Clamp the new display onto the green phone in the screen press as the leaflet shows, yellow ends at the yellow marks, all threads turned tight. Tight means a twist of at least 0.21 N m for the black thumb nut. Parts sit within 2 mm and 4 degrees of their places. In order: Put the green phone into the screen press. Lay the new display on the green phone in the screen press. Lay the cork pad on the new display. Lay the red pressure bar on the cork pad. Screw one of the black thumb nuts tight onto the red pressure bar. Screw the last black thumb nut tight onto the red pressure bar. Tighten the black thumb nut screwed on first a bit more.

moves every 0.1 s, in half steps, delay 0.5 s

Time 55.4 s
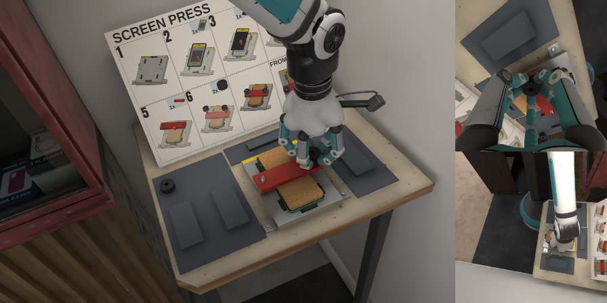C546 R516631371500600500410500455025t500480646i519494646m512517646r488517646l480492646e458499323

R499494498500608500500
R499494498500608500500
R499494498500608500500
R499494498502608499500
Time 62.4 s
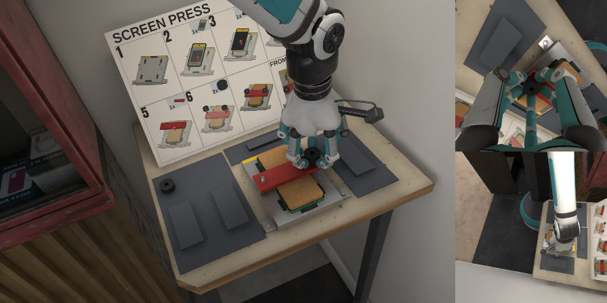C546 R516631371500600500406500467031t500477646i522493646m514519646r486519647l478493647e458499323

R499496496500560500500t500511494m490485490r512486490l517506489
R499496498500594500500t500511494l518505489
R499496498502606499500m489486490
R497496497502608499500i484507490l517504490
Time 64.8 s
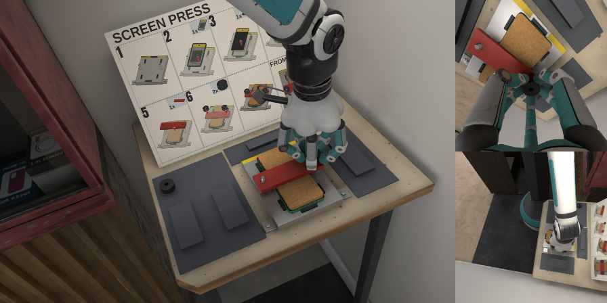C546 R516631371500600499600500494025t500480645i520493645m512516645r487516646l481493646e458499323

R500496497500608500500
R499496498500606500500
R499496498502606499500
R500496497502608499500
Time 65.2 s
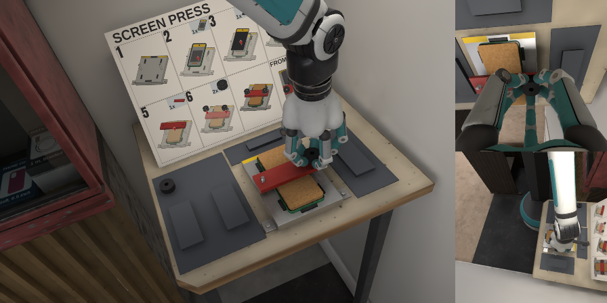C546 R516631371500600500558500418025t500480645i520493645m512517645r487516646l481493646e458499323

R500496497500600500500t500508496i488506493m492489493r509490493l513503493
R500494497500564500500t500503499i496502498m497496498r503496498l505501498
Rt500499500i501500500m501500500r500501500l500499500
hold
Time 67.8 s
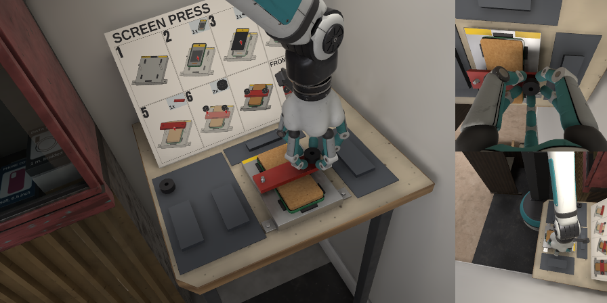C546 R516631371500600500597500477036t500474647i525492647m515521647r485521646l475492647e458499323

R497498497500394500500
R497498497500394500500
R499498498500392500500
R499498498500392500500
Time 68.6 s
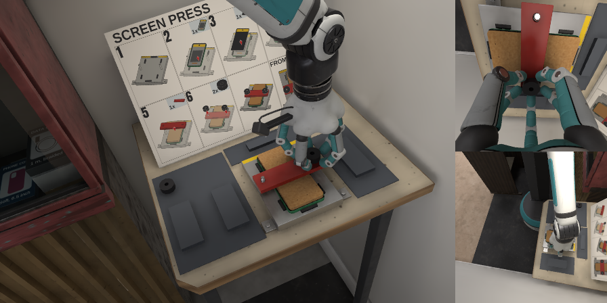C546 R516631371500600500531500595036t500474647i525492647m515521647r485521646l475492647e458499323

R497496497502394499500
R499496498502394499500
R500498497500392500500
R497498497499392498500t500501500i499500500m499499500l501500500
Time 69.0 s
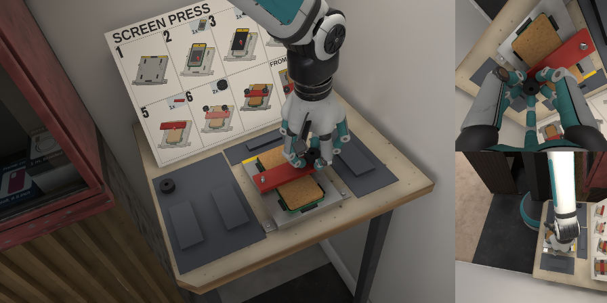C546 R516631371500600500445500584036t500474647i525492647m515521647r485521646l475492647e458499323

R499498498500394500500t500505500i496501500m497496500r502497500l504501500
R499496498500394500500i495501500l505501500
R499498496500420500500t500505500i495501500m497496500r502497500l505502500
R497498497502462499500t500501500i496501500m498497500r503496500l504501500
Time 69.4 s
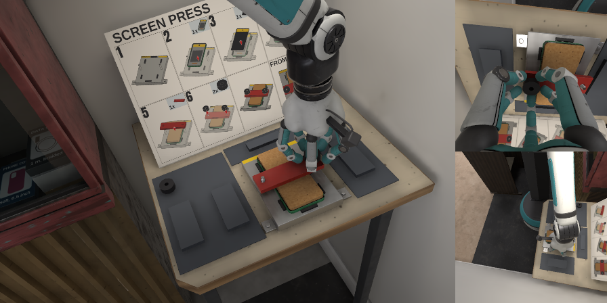C546 R516631371500600500404500529036t500474647i525492647m515521647r485521646l475492647e458499323

Rt500505497i495501497m497494497r503496498l505502497
Rt500510495i489504494m493488493r507491494l512504493
Rt500514493i484505491m490484490r509487491l516506490
Ri484505491m491485490
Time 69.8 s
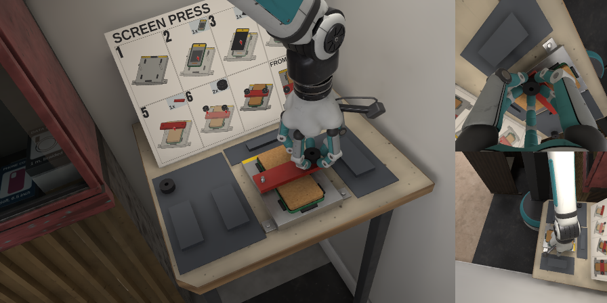C546 R516631371500600500409500459029t500478647i521493647m513519647r486519646l479493647e458499323

R500496497500510500500t500514493i483505490m490483489r509486491l517506490
R500496497500548500500
R499496498500586500500
R499496498500604500500i484506490
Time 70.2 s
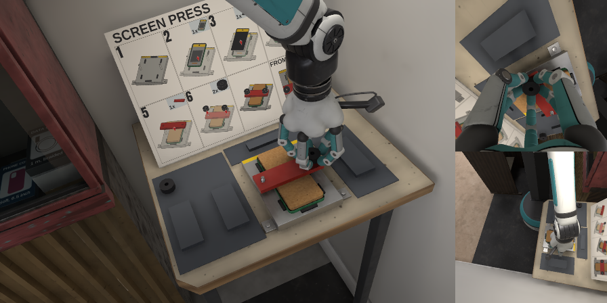C546 R516631371500600500410500456026t500479647i519494646m512517647r488517646l481493646e458499323

R499496498500608500500
R499496498502608499500
R499496498502608499500
R500496497501608502500
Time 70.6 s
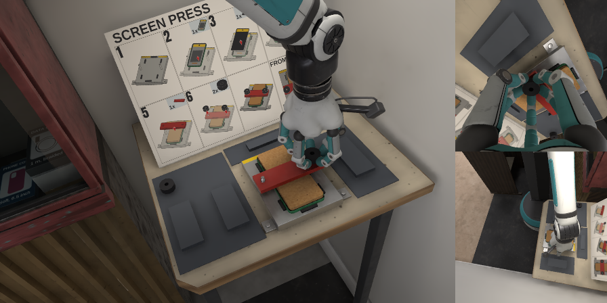C546 R516631371500600500401500487025t500479646i519493646m512517646r488517646l481494646e458499323

R500496497501606502500
R499496498500606500500
R499496498500608500500
R499496498500608500500
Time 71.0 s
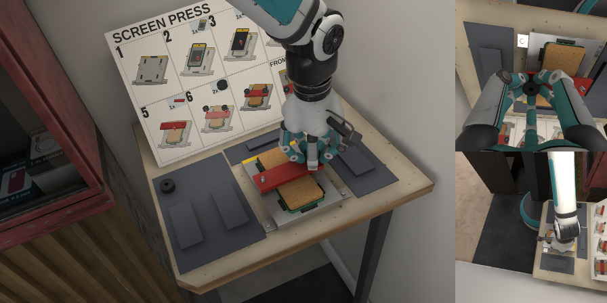C546 R516631371501600500422501562025t500479646i519493646m512517646r488517646l481494646e458499323

R499496498500608500500
R499496498502608499500
R500496497502606499500t500514492i484507491m491483489r507485491
R500496497500606500500
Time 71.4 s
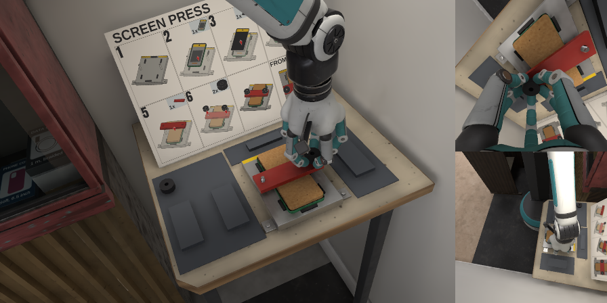C546 R516631371500600500489500599025t500479646i519493646m512517646r488517646l481494646e458499323

R500496497500608500500
R499496498502608499500
R499496498502608499500
R499496498500608500500
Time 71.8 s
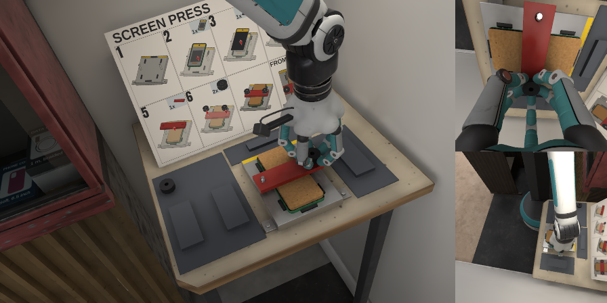C546 R516631371500600500563500578025t500479646i519493646m512517646r488517646l481494646e458499323

R499496498500606500500
R499496498502606499500
R500496497502608499500
R500496497500608500500
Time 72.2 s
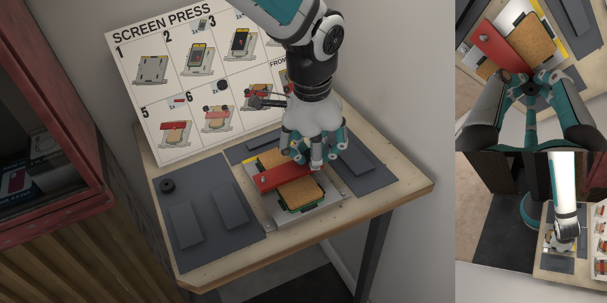C546 R516632371500600500600500509025t500479646i519494646m512517646r488517645l481493646e458499323

R499496498500608500500
R499496498502608499500
R499496498502606499500
R499496498500606500500m491482489l517505491
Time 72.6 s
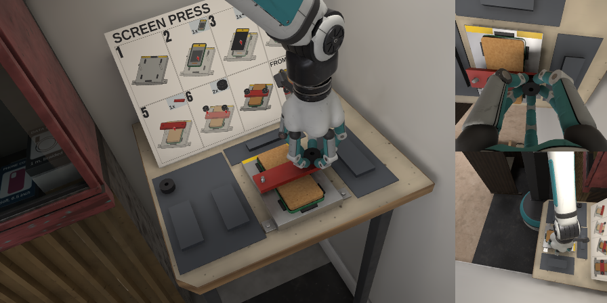C546 R516632371500600500577500436025t500479646i519494646m512517646r488517645l481493646e458499323

R499496498500608500500
R499496498500606500500t500513494i486506492m492484490r507486492l515505492
R499496498500576500500t500506497i493503497m496492496r503494497l507502497
R500496497500534500500t500499500i499500500m499500500r500500501l499500500
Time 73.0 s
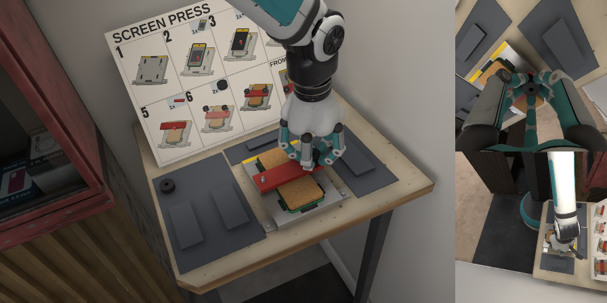C546 R516632371500600500508500400025t500479646i519494646m512517646r488517645l481494646e458499323

Ri501500500m500501500r499500500
Rt500499500r499500500
R497498497i501500499m501500499l500500499
Rt500498499i502499499m501501499r499501499l499499499
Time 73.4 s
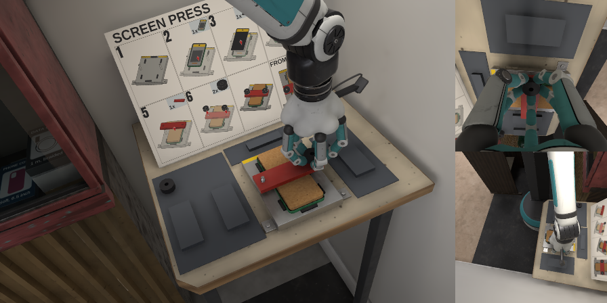C546 R516632371500600500441500419026t500479646i519494646m512517646r488517646l481494646e458499323

Rt500497500i503499500m502502500r498502499l498499500
Rt500498500l498499500
Rr499501500l498499500
Rt500499500i502500500m501501500l498499500
R499498498502468499500i502500501m501501500r499501501
R499498498500426500500l499500501
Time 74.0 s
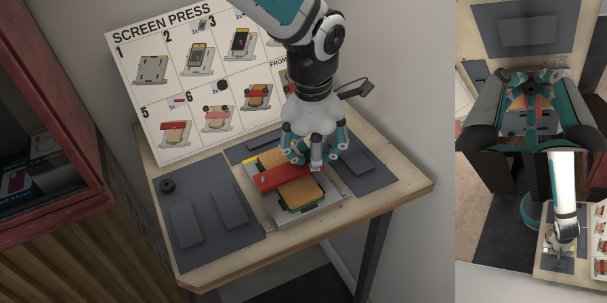C546 R516631371500600500439500421031t500476646i522493646m513519646r487519646l478493646e458499323

R497496497500402500500m501500500
R499498496500396500500
R500498497500394500500
R499498498500394500500
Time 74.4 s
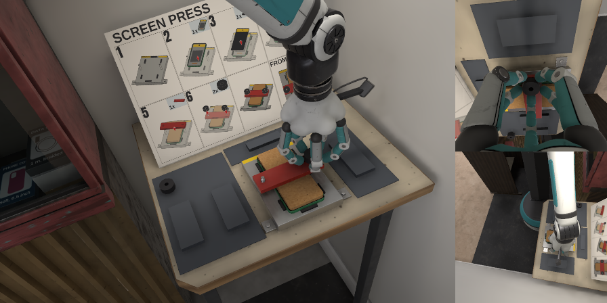C546 R516631371500600500446500416035t500474646i524492646m515521647r485521646l476492646e458499323

R499496498500394500500
R497498497500394500500i499500500l501500500
R499498496500394500500t500503500i495501500m498497500r502497500l504502500
R500498497500396500500t500504500m497496500r503496500l505502500
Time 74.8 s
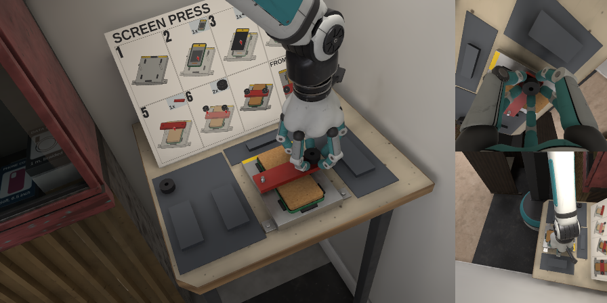C546 R516631371500600500518500402036t500474646i525492647m515521647r485521646l475492647e458499323

R499496498500426500500t500504500i494502500m497496500l505502500
R499498498500466500500t500504500m497496500r503496500l501500499
Rt500501500i496501498m498498499r501498499l504501498
Rt500505497i489502494m494492495r506492495l512504494
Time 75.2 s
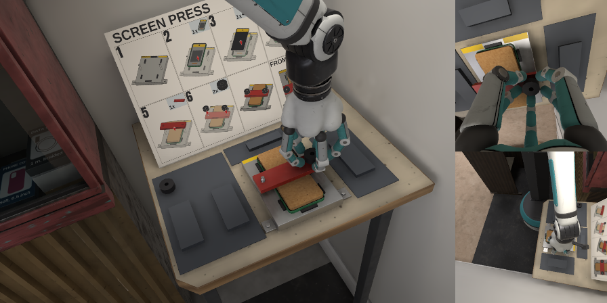C546 R516631371500600500587499451034t500475646i523493647m515520647r485520647l477493647e458499323

R497498497500502500500t500510494i483504490m491487491r510487491l519507490
R497496497501532502500t500512494i481505489m490485490r511486490l520507489
R497496497501574502500t500511494i481505489r511486490
R499496498500600500500m489486490
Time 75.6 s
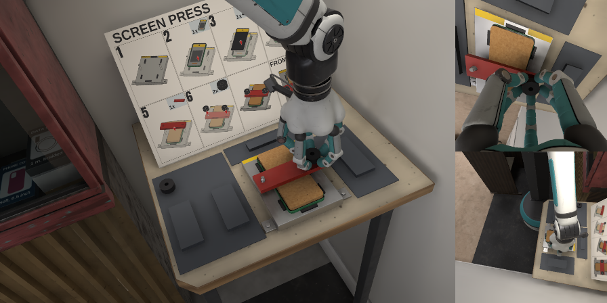C546 R516631371500600500597499474027t500478647i521494648m512517647r487517647l478492647e458499323

R499496498500606500500l520505489
R499496498502606499500m488487490
R499496498502606499500
R499496498500606500500
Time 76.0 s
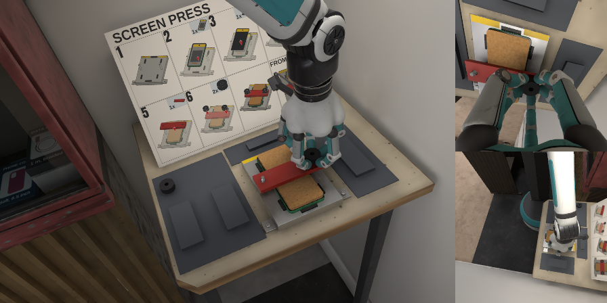C546 R516632371500600500587500450024t500480645i520495646m513516646r488516645l480494646e458499323

R499496498500606500500t500510495i483504491m490488492r509487492l518504491
R499496498500606500500t500504498i492502496m495494497r504494497l508502496
R499496498500604500500t500499500i500500501m500500501r501500500l500501500
R499496498500574500500i501500500m500501500r500501500l499500500
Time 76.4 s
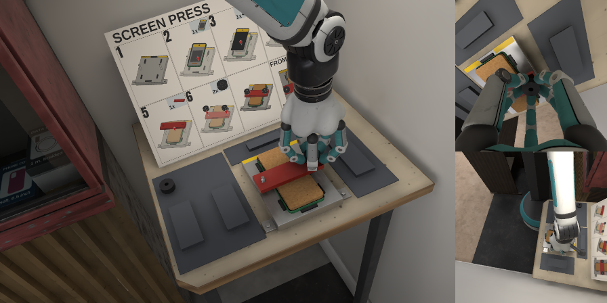C546 R516632371500600500526500404024t500480645i520495646m512516646r488516645l480494646e458499323

R499496498500534500500
Rt500499500i500500499m500501499r499500499l500499499
Rt500498500i501500499m500501499r498501499l499499499
Rt500495500i505498499m502505499r496503499l495497499
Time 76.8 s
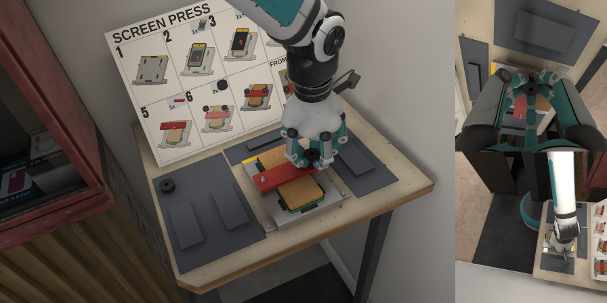C546 R516632371500600500451500413026t500479646i521494647m513516647r488517646l479494647e458499323

Ri506497499m503506499r496504500
Ri504498500m502504500r497503501l496498500
R495484497502490499500t500498501m501502501r499502501l498499501
R489464496502476499500t500497501i502499501m501502501r499502501l498499501
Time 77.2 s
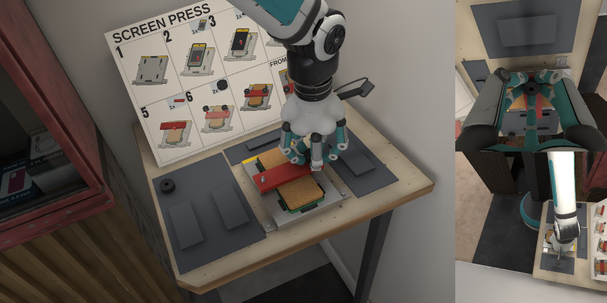C546 R516631371500600500438500421030t500477646i522494647m515518646r487519646l478494646e458499323

R469458497500448500500
R445468496498418501500
R433480497500400500500
R433490497500396500500
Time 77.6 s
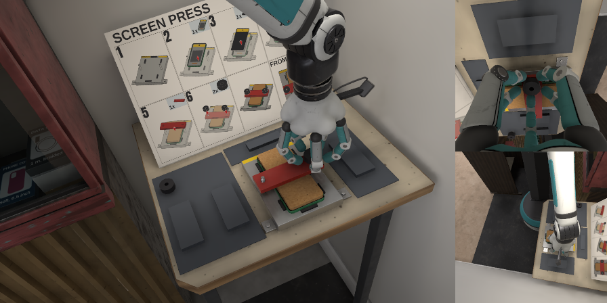C546 R516631371500600500441500420040t500473646i527492646m517523646r483522646l473491646e457498323

R436496498500394500500
R441498497500394500500
R443498497500396500500
R443498497498396501500
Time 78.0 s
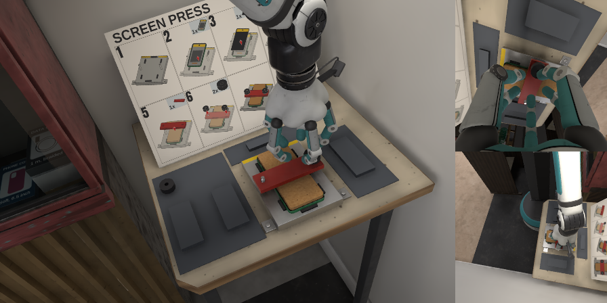C546 R506624371500600500490500400043t500470647i528491647m517524647r483523646l472491647e452489322

R446498497498394501500
R448498496500394500500
R448498496500394500500
R446498497500394500500
